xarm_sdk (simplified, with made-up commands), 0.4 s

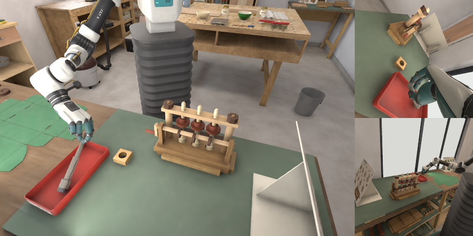R 508 -413 118, 31 -13 -94, 59 80 9, 8, tips 15 35 124, 24 58 125, 6 58 124, -10 43 56, -22 42 51. Base. Camera 1046 -224 607, -73 22 -65, 28 96 1
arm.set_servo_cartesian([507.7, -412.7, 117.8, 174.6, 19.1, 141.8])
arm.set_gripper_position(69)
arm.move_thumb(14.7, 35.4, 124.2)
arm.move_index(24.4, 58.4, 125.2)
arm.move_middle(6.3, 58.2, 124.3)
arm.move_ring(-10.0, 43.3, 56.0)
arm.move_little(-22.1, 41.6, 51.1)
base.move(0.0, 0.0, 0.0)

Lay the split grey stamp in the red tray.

arm.set_servo_cartesian([511.1, -415.4, 78.9, 174.9, 23.1, 141.9])
arm.set_gripper_position(0)
arm.move_thumb(15.3, 42.2, 122.1)
arm.move_index(23.3, 53.7, 123.6)
arm.move_middle(6.3, 55.1, 123.5)
arm.move_ring(-10.3, 42.8, 55.6)
arm.move_little(-21.7, 41.5, 51.0)
base.move(0.0, -0.1, 0.0)
